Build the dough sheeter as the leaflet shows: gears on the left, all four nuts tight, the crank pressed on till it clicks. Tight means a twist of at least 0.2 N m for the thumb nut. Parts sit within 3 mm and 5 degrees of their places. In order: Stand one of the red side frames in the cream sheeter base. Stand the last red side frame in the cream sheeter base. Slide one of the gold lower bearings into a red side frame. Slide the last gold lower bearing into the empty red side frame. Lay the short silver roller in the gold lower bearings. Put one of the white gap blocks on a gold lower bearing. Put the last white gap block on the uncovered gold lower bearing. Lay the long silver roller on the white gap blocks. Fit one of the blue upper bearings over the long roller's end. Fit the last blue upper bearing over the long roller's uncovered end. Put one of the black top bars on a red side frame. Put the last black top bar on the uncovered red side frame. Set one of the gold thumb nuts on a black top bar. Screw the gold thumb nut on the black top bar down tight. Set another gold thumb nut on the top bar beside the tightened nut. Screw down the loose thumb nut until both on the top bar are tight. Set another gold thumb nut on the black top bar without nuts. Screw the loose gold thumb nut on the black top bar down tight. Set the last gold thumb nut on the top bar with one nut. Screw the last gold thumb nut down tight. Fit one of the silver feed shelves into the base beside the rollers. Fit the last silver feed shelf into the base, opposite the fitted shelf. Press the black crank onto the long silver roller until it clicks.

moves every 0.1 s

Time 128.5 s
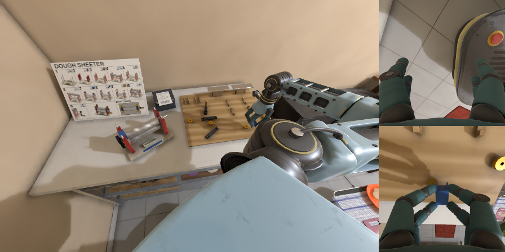C552 R581622352500600500598500521018t519483631i519518631m481517631r481483631e606552282 L439746187500600500572500570112t519566631i519434631m481434631r481566631e445616170 E456552

R430472498500492500500e495500529
R426476498500492500500e493501537
R425478498500492500500
R425478497500492500500
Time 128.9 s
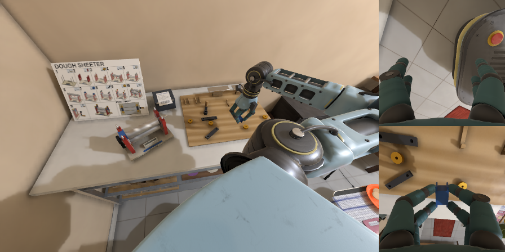C552 R557612352501600500596499529018t519483631i519518631m481517631r481483631e604552292 L440746187500600500572500570112t519566631i519434631m481434631r481566631e445617170 E456552

R425479497499492501500
R424479497499492501500
R424479497500492501500
R424478497500492501500
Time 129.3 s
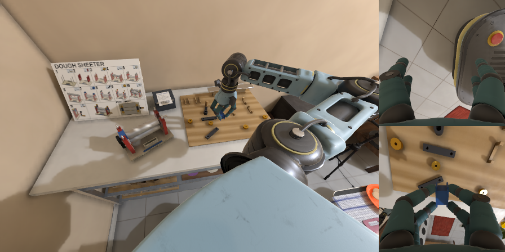C552 R534606352501600500593499538018t519483631i519518631m481517631r481483631e597551309 L440746187500600500572500570112t519566631i519434631m481434631r481566631e445617170 E456552

R424478497500492501500
R425478497500492501500
R425478497500492501500
R425479497500492501500
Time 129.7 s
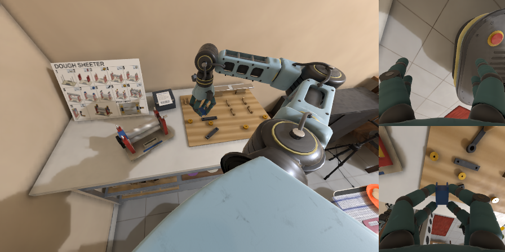C552 R513600351501600500590499545018t519483631i519518631m481517631r481483631e582551327 L440746186500600500572500570112t519566631i519434631m481434631r481566631e445617170 E456552

R425478497500493501500
R425478496500492501500e433491533
R425479497500492501500
R426484497501492501500
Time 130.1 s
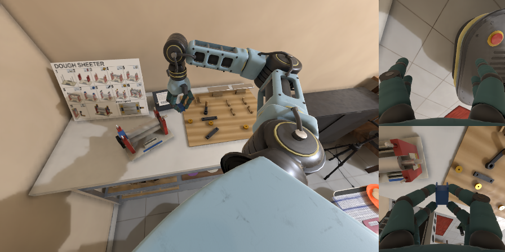C552 R490593351500600499586500552018t519483631i519518631m481517631r481483631e561549339 L440746186500600500572500570112t519566631i519434631m481434631r481566631e445617170 E456552

R430492497501493501500
R442508497501494501500
R457523498
R474530499501497501500
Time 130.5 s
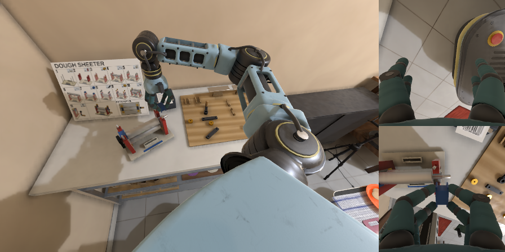C552 R468593350501600499581500558018t519483631i519518631m481517631r481483631e543548343 L440746186500600500572500570112t519566631i519434631m481434631r481566631e446617170 E456552

R487529499
R496520500
hold
hold
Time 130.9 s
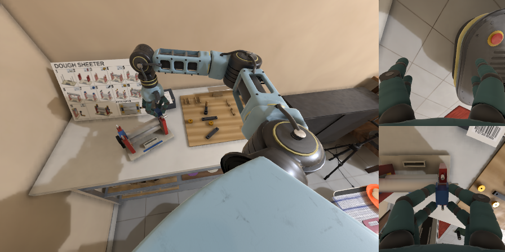C552 R464600350500600500580500560018t519483631i519518631m481517631r481483631e540551343 L440746186500600500572500570112t519566631i519434631m481434631r481566631e446616170 E456552

hold
R500500499
R500500499
hold
R501501500
R502503500499500500500
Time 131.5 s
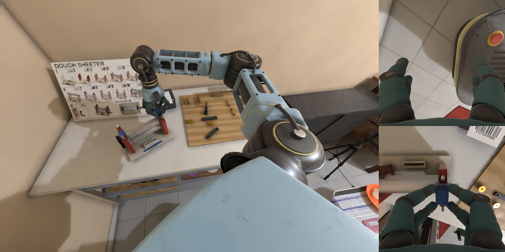C552 R464601350500600500580500560018t519483631i519518631m481517631r481483631e540551343 L440746186500600500572500570112t519566631i519434631m481434631r481566631e446616170 E456552

R502505500
R502506500
R501506499
R501507499
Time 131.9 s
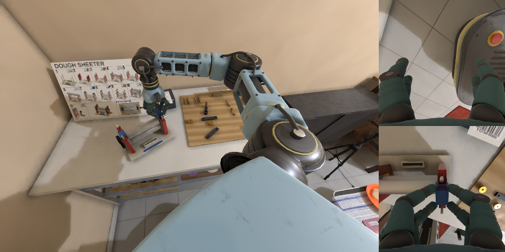C552 R464603350500600499580501560018t519483631i519518631m481517631r481483631e540552343 L440746186500600500572500570112t519566631i519434631m481434631r481566631e446616170 E456552

R500507499
R500507499
R500507499
R501507499
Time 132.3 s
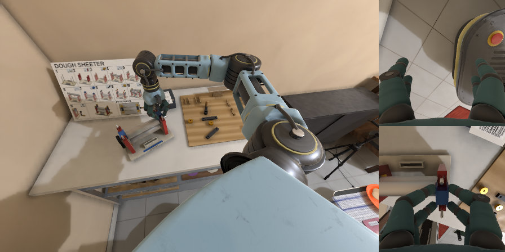C552 R464605350500600499580500560018t519483631i519518631m481517631r481483631e540552343 L440746186500600500572500570112t519566631i519434631m481434631r481566631e446616170 E456552

R501507499
R501507499
R500507499
R500507499
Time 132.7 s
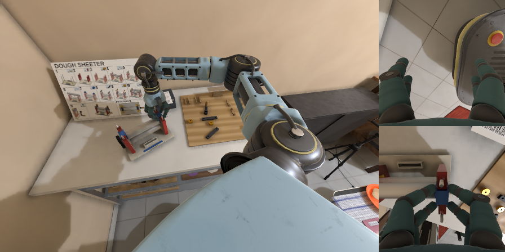C552 R464608350500600499580501560018t519483631i519518631m481517631r481483631e540553343 L440746186500600500572500570112t519566631i519434631m481434631r481566631e446616170 E456552

hold
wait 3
Rt500504499i500493498m500494498r500506498
Rt500499500i500499500m500501500r500499500
Rt500498500i500502500m500502500r500498500
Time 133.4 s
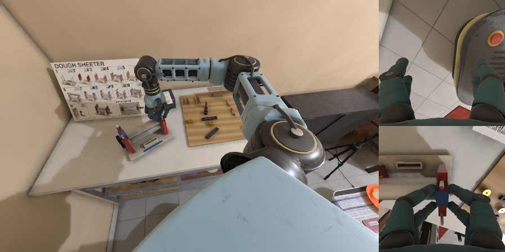C552 R464609350500600499580501560020t519482631i519519631m481519631r481482631e540554343 L440746187500600500572500570112t519566631i519434631m481434631r481566631e446617170 E456552

R501499499t500496500i500504500m500504500r500496500
R501486499
R502470499m500502500
R507453499500503500500t500498500
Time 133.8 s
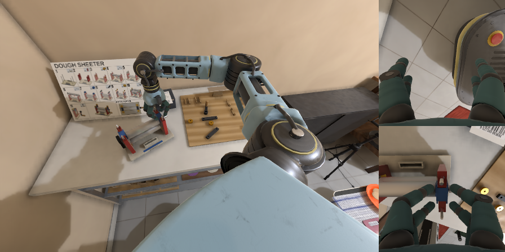C552 R465604350500600499580501560026t519479631i519522631m481522631r481479631e541553343 L440746186500600500572500570112t519566631i519434631m481434631r481566631e446616170 E456552

R515449498500507500500r500499500
R531466497500518500500
R546492495500528500500t500497500i500502500m500503500r500497500
R557516494500536499500
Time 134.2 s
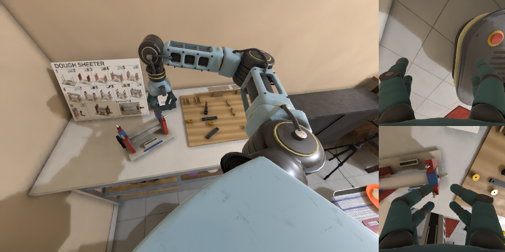C552 R474595349499600500590501543030t519477631i519523631m481523631r481477631e548549342 L440746186500600500572500570112t519566631i519434631m481434631r481566631e446616170 E456552

R562529494500540499500i500502500
R563534494500541499500
R563536493499541499500
R562536493499541499500
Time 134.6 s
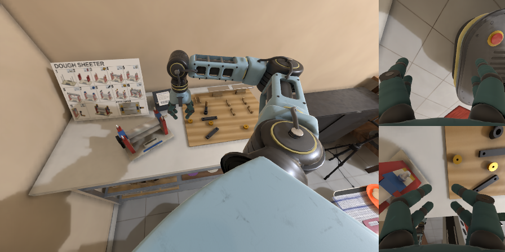C552 R493605348499600500600501501032t519475631i519524631m481525631r481476631e566552337 L440746186500600500572500570112t519566631i519434631m481434631r481566631e445616170 E456552

R562537493499541499500
R562536493500541499500
R562536493500541499500
R559534493500539499500
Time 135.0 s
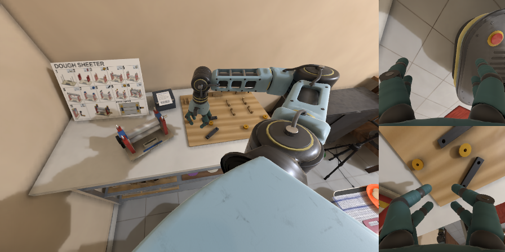C552 R512617346500600500590500457033t519475631i519524631m481525631r481476631e583552326 L440746186500600500572500570112t519566631i519434631m481434631r481566631e445617170 E456552

R555532493500536499500e537495462
R548528494500530499500e529497466 Le500500500
R540523495500522500500
R526515497500514500500
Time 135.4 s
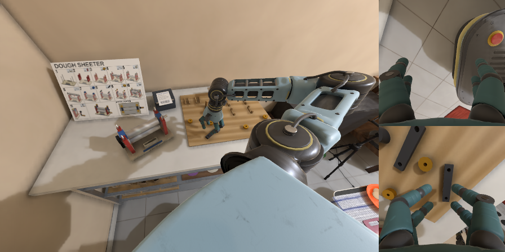C552 R527626345500600500572500431033t519475631i519524631m481525631r481476631e593551315 L440746187500600500572500570112t519566631i519434631m481434631r481566631e445616170 E456552

R515508498
hold
R501500499
hold
hold
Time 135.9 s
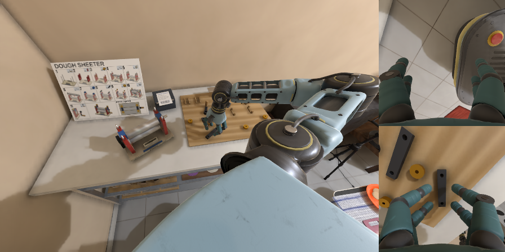C552 R529627344500600500569500428033t519475631i519524631m481525631r481476631e595551312 L440746187500600500572500570112t519566631i519434631m481434631r481566631e445617170 E456552

R499508499
R499516499
R499521499
R499519499t500505500i500495500m500496500r500504500
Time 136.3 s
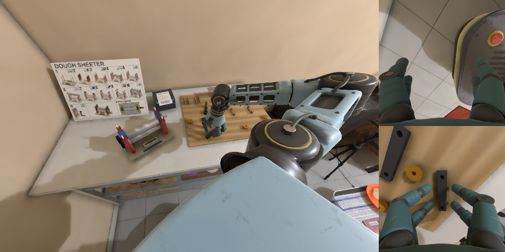C552 R529632344500600500569500428032t519475631i519524631m481525631r481476631e594551313 L440746187500600500572500570112t519566631i519434631m481434631r481566631e445617170 E456552

R500513499500501500500
R500506499t500505500i500494500m500496500r500504500
R500502499t500505500i500494500m500496500r500504500
Rt500505500m500496500r500504500
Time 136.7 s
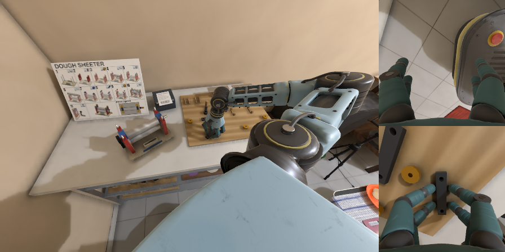C552 R529634344500600500569500427020t519482631i519519631m481520631r481481631e594551315 L440746187500600500572500570112t519566631i519434631m481434631r481566631e445617170 E456552

Rt500505500i500495500m500496500r500504500
Rt500505500i500494499m500496500r500504500
Rt500505500m500496500r500504500
Rt500499500i500499499m500501500r500504500
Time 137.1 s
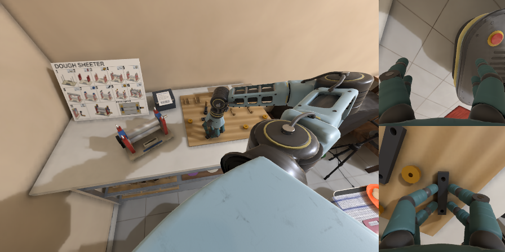C552 R529634344501600500569500427015t519486631i519518631m481517631r481485631e594551315 L440746187500600500572500570112t519566631i519434631m481434631r481566631e445617170 E456552

Rt500501500i500498500m500499500r500501500
Rt500506498i500490497m500491497r500507497
R500499500t500511496i500483494m500484494r500514494
R499486499t500513494i500478491m500480491r500518492
R497469499500499500500i500479491
R491450498500495500500m500482492
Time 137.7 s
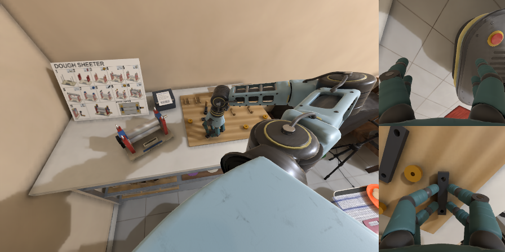C552 R529632344500600500569500427012t519488631i519516631m481515631r481486630e594551313 L440746186500600500572500570112t519566631i519434631m481434631r481566631e445616170 E456552

R486438496500490500500
R477435494500484500500
R469439493500479500500
R459447491500476500500
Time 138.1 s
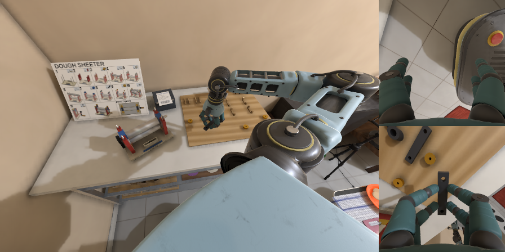C552 R523612343500600500578500438012t519488630i519516631m481515631r481486630e593550315 L440746187500600500572500570112t519566631i519434631m481434631r481566631e445617170 E456552

R451455490500475500500
R444465487499474500500
R439473486499474500500
R436482486500474500500e442500542
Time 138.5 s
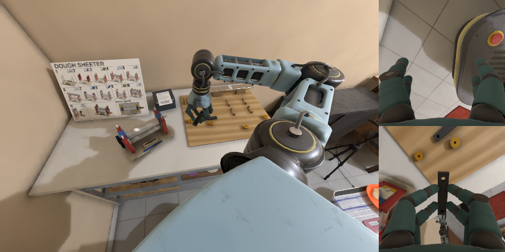C552 R507599340500600500592500461012t519488630i519516631m481515631r481486630e582551327 L440746186500600500572500570112t519566631i519434631m481434631r481566631e445617170 E456552

R434488485500474500500e438497538 Le500500500
R434493485500474500500
R434495485500474500500
R434496485500474501500
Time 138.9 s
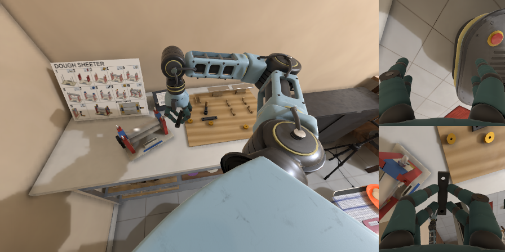C552 R489597336501600500599499485012t519488630i519516631m481515631r481486630e561550339 L440746186500600500572500570112t519566631i519434631m481434631r481566631e445617170 E456552

R434497485500474501500
R434497484500474501500
R434498484501474501500
R433498485501474502500
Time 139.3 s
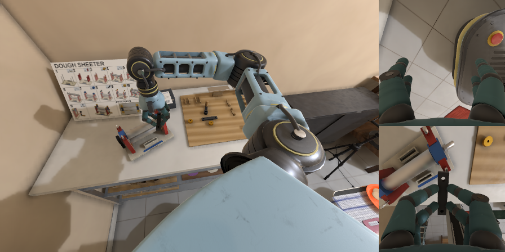C552 R466596332502600500599498517012t519488630i519516631m481515631r481486630e540550343 L440746186500600500572500570112t519566631i519434631m481434631r481566631e446616170 E456552

R433498485501474502500
R434497485500475502500
R435497486500475501500
R440497487500478501500
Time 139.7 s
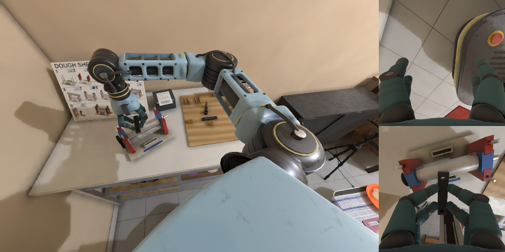C552 R445595327501600500590499543012t519488630i519516631m481515631r481486630e519549340 L440746186500600500572500570112t519566631i519434631m481434631r481566631e446616170 E456552

R447499488501481501500
R461504491501487502500
R474509494501492502500
R486509498
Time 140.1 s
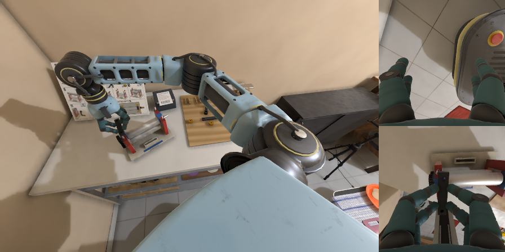C552 R431596324501600500581499558012t519488630i519516631m481515631r481486630e506549334 L440746187500600500572500570112t519566631i519434631m481434631r481566631e446616170 E456552

R494506500500498501500
hold
hold
hold
hold
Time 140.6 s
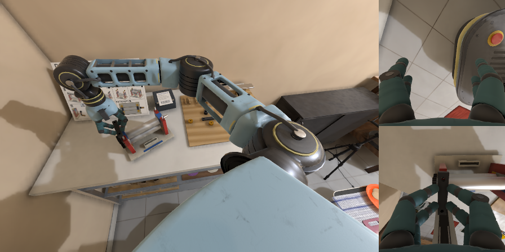C552 R429598324501600500580500559012t519488630i519516631m481515631r481486630e504550333 L440746186500600500572500570112t519566631i519434631m481434631r481566631e446616170 E456552

hold
hold
R503500500
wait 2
R502499499
hold
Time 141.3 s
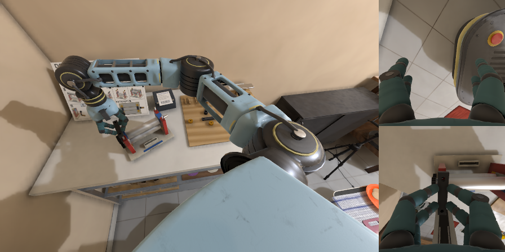C552 R429598324500600500580500559012t519488630i519516631m481515631r481486630e504550334 L440746186500600500572500570112t519566631i519434631m481434631r481566631e446616170 E456552

hold
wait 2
R501499499501498501500
R502500499502496501500
R502502499502496501500
